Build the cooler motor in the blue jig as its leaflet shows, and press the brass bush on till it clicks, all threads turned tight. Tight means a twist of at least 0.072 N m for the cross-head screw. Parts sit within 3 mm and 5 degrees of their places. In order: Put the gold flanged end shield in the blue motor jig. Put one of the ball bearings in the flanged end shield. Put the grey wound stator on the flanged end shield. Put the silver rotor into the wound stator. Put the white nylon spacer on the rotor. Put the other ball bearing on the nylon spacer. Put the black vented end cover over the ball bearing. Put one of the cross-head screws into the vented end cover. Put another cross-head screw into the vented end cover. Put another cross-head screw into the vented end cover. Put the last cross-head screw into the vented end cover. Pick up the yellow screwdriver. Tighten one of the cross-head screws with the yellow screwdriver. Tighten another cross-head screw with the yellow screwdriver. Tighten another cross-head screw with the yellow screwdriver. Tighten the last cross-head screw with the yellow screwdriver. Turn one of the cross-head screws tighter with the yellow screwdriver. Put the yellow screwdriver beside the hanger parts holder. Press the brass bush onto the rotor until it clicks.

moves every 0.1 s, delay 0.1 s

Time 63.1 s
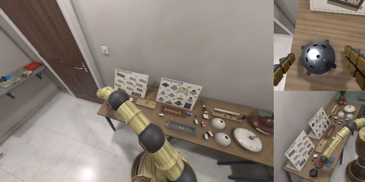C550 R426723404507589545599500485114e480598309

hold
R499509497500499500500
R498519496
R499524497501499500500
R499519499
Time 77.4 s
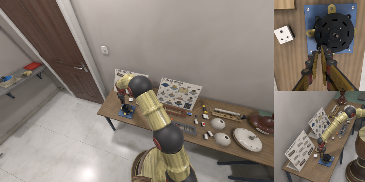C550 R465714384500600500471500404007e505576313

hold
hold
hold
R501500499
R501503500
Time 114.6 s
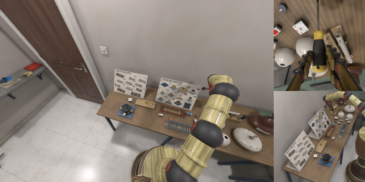C550 R693695366540585464567499574032e607589314

R496494496493485491500
R496497496494485490500
R496500496495486490500
R497502495495486490500
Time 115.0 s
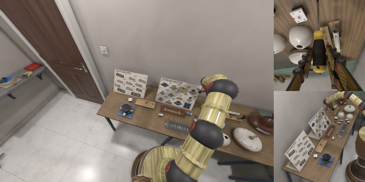C550 R692693365559574467549499587032e601583314

R497503495496485489500
R497502496496485489500
R497500495497486489500
R497499495498486489500
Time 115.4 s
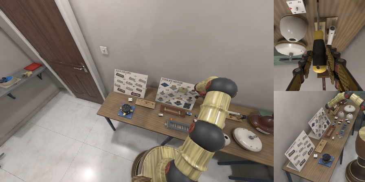C550 R691695363576561478529499596032e596581313

R497499495498486490500
R497500496499488491500
R498506498499492494500
R499510499499496497500
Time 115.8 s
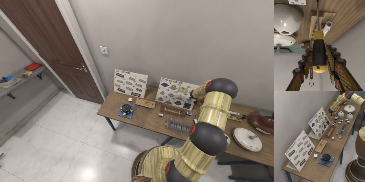C550 R691696362587548493509499600032e595580311

R499508499
hold
R498502498501500501500
hold
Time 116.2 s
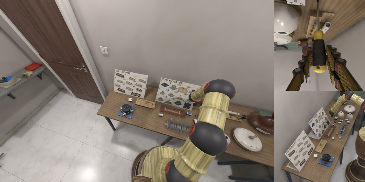C550 R691698362589545496505500600032e595582312

R499502498
R499502498500500502500
R499502498500500506500
R499502498501500512500
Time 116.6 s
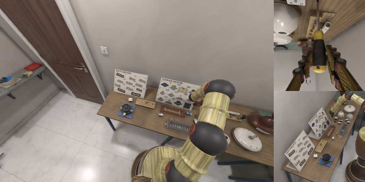C550 R691698362589545496505500600032e595582312

R499502496501500516500
R499502496501500518500
R499502497500500519500
R500502497500501520500
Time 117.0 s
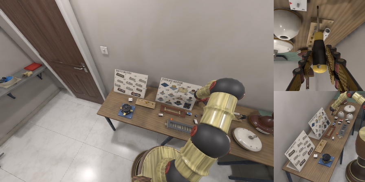C550 R692698363578562497505499600032e597575308

R500502498500500520500
R500502498500500519500
R500503498500500518500
R499503498501500518500
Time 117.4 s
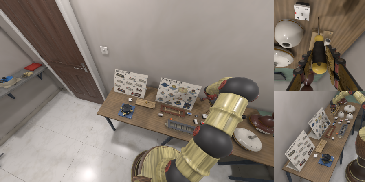C550 R693697362558581497505500600032e602571303

R498503497501500515500
R498503498501500512500
hold
R497503499500500503500
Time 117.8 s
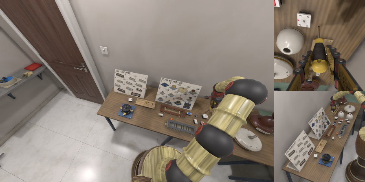C550 R693697362540592498505499600032e607571301

hold
hold
R499503498500500506500
R500503498501500511500
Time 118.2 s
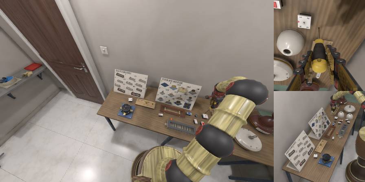C550 R693697362539592498505500600031e607572301

R501503497501500515500
R501503498501500517500
R500503499501500517500
R499504499501500517500
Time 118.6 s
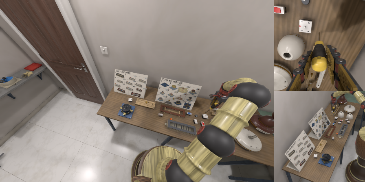C550 R694697362521598499505500600032e613576300

R498504499501500514500
R498504499501500510500
R497503499500500506500
hold
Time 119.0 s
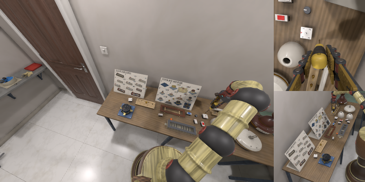C550 R694697362503600500505500600031e619583300

hold
hold
R498488498501500501490
R498472498
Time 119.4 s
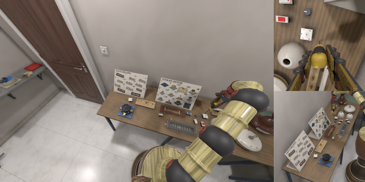C550 R694697362501600500505500600031e620584300

R498461499500498500500
R494463499500496500500
R485471500500490500500
R475479501500481500500
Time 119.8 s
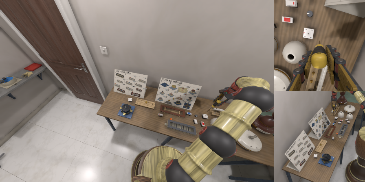C550 R693685362500600500502500600031e617577297

R462485502500473500500
R451486502500467500500
R446488501500464500500
R445490502500464501500
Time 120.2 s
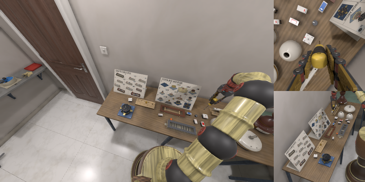C550 R678678363501600501465500593031e606566294

R446492502499464501500
R447494502499464501500
R446494503500464501500
R446495502500464501500
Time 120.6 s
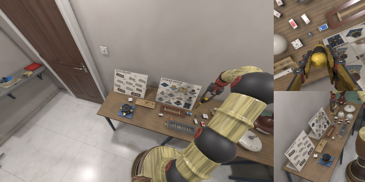C550 R655675365501600500421501561031e594556292

R446494502500464501500
R445495502500463501500
R446496503500463501500
R446496503500464501500
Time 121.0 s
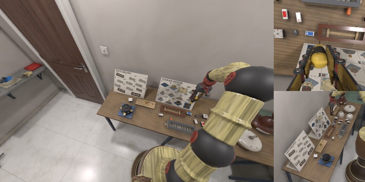C550 R631673366501600501400501509031e582549290

R446497503500464501500
R446497503500464500500
R446497503500464500500
R446496503500464501500
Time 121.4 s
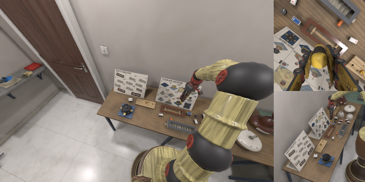C550 R608673368501600500411501455031e571544288

R446497503500464501500
R446498504500464501500
R446498504500464501500
R447497504500464501500
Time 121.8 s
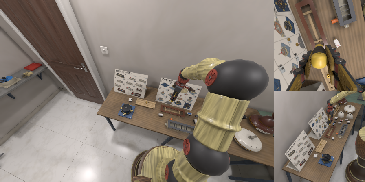C550 R585672371501600500448501415031e561542287

R447498503500465501500
R447498503500465501500
R448498503500464501500
R448498503500464501500
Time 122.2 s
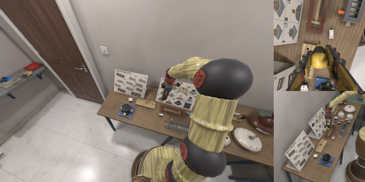C550 R561672373501600500500500400031e553541287

R448499503500465501500
R448499503500465501500
R448498504500464501500
R448498504500464501500
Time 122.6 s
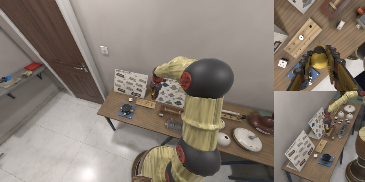C550 R538672375501600500552500414031e544542288

R448499503500465501500
R448499503500465501500
R448499503500465502500
R448499503500465502500
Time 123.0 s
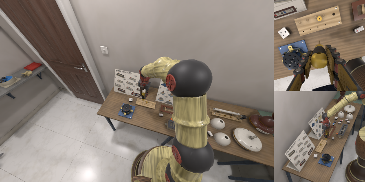C550 R514672377501600500589499454031e535544291

R448499503500465501500
R451500503500466501500
R463502502500474501500
R477504501501484501500
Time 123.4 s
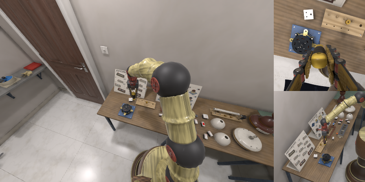C550 R491673379501600500600499506031e525549294

R491509500501492501500
R499512499
R501509499
R501503499
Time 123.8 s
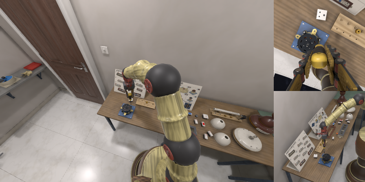C550 R485677379500600500598499521031e522551297

hold
R501498499
hold
hold
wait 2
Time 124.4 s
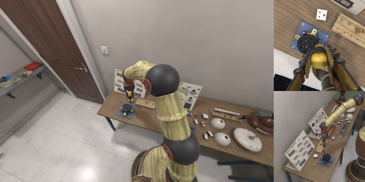C550 R485679379500600501598500521031e521552297

R503498498
hold
Re497501508
R502498499
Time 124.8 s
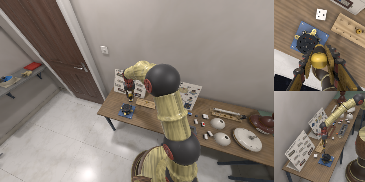C550 R486679379500600501598500521031e521552297

hold
R501498499
R500499499
R499502499
R500505499
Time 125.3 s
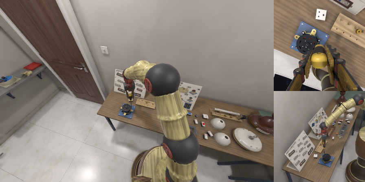C550 R486679379500600501598500521031e521552297

R500505499
R501502498
R501502498
hold
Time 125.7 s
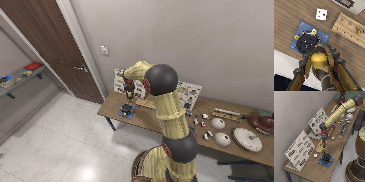C550 R485681380501600500598499521031e521553299

hold
R502502499500523501500
R502501499500547501500
R502501499500555500500
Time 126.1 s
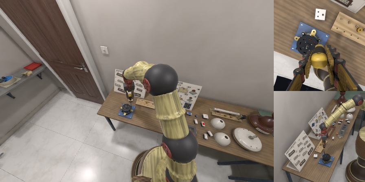C550 R485681380500600500600500508031e521553299

R501501499500555500500
R502500499500555500500
R502500498501555500500
R502500498501556500500
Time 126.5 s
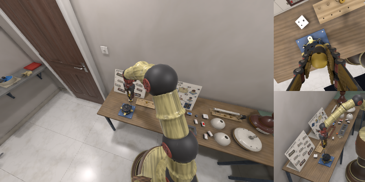C550 R486681380501600500573499431031e521553299

R502500499500556501500
R502500499500555501500
R502500498500555500500
R501500498501556500500
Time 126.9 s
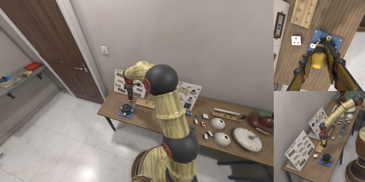C550 R486681380500600499498499400031e521553299

R501500498501556500500
R501500498501555500500
R502500498501555500500
R502500498501556500500
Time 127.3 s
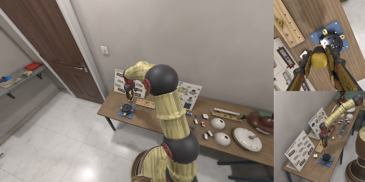C550 R486681379500600499424499435031e521553299

R501500498501556500500
R501500498501555500500
R501500498501555500500
R501500498501556500500
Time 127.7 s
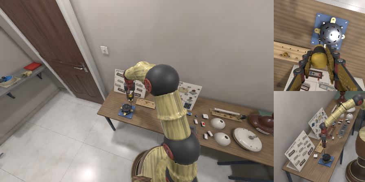C550 R486681379499600499401499513031e521553299

R500500499501556500500
R500500499500555499500
R500500499500555499500
R501500499501555500500
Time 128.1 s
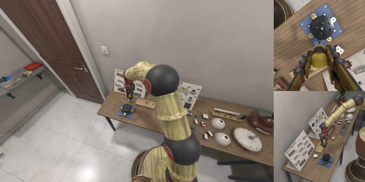C550 R485681379499600499443500582031e521553298

R501500498501555500500
R501500499501556500500
R500500499500556499500
R500500500500555499500
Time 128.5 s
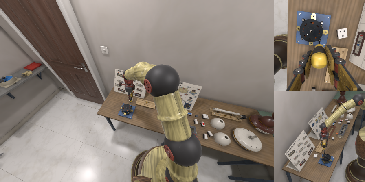C550 R485681379499600500513500599031e521553298

R501500500500551500500
R502500499500532500500
R501500498500512500500
hold
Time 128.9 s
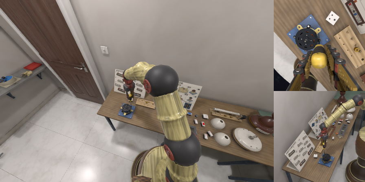C550 R485681380500600500580500561031e521553298

R501500498
R501500498500499500500
R502497498500496501500
R502495498500489501500
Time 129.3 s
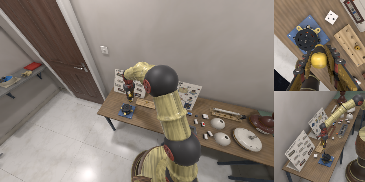C550 R485681379500600500581500559031e521553298

R501495498500471500500
R501497497500453500500
R501498497500445500500
R502498498500443501500
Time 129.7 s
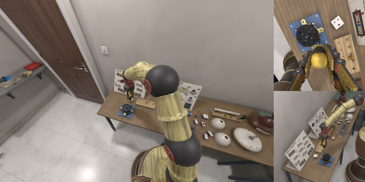C550 R485680379500600500549500587031e521553297

R502498498500443501500
R503498498500444501500
R503498499500443500500
R502497499500443500500
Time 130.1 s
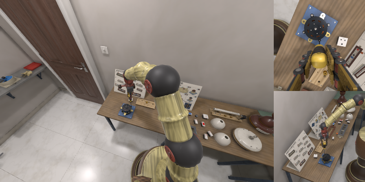C550 R486681378499600500466500594031e522553297

R502498499500443500500
R502498500501443501500
R502498500500443501500
R502497500500443500500
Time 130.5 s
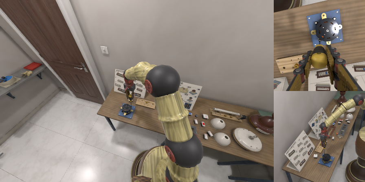C550 R486681379499600500406499535031e522553297

R502498500501444500500
R501498500501444500500
R501498500500443500500
R501498500500443500500
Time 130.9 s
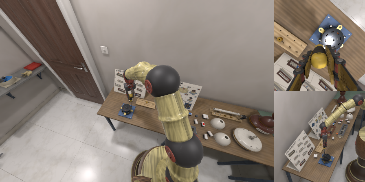C550 R486680379500600499412500452031e522553298

R500498500500443501500
R500498499500443501500
R500498499500443500500
R500498499501443500500
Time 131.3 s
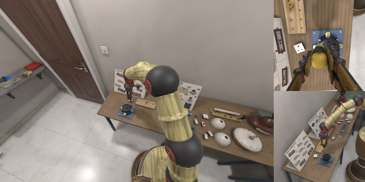C550 R486680380500600499481499402031e522554298

R500498499500443501500
R500498499500447501500
R500500499500467500500
R501502499
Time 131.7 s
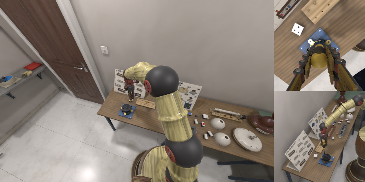C550 R486681380500600499560499420031e522554298

hold
R501500499501500501500
hold
hold
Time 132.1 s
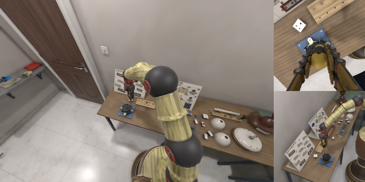C550 R486681380501600500568499427031e521554298

R501500499500525500500
R501500499500549500500
R502500498501558501500
R502500498501558501500
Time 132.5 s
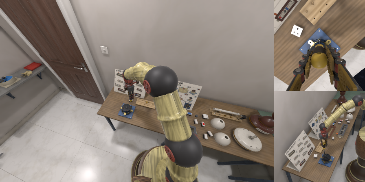C550 R486681380501600499538499408031e521554299

R502500498501558501500
R501500499500559500500
R501500498501559500500
R502500498501559500500
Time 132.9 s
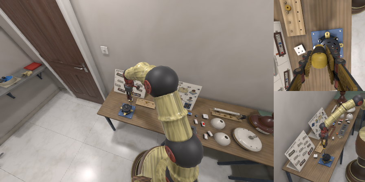C550 R486681380500600499454499411031e521554299

R502500498501559501500
R502500498501559500500
R501500498501559500500
R500500498501558500500
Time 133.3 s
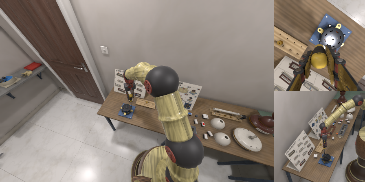C550 R486681379499600499402499479031e522554298

R500500498501558500500
R500500498501559500500
R501500498501559500500
R500500499501558500500
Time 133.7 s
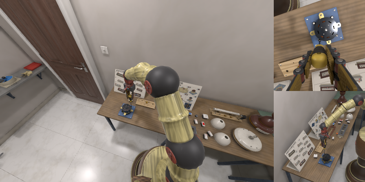C550 R486681379499600499415500553031e522554298

R500500499500558500500
R500500500500559500500
R500500499500559500500
R500500499500558500500
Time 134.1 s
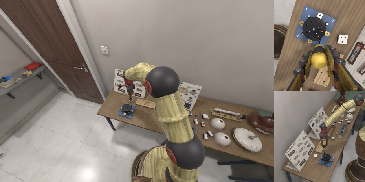C550 R485681379499600500498500600031e522554297

R501500499501558500500
R501500499500554500500
R501497499500531500500
R501495499500502500500
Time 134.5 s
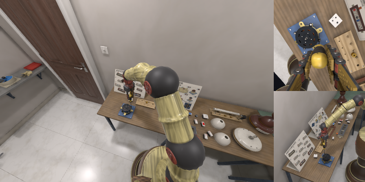C550 R485681379500600501574500567031e521554298

R501495498500473500500
R501497497500453500500
R502498497500445501500
R502498498500443501500
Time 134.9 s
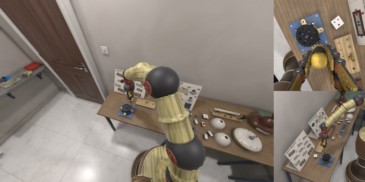C550 R485681379500600500550500587031e522554297

R502497499500443501500
R502498499500443500500
R502498498500443500500
R502498498500443500500
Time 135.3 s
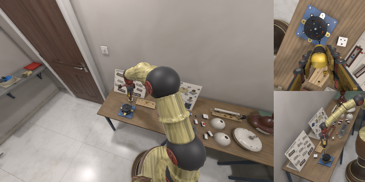C550 R486681379499600500466500594031e522554297

R502497499500443501500
R503498500500444501500
R503498500501444500500
R502498500501443500500
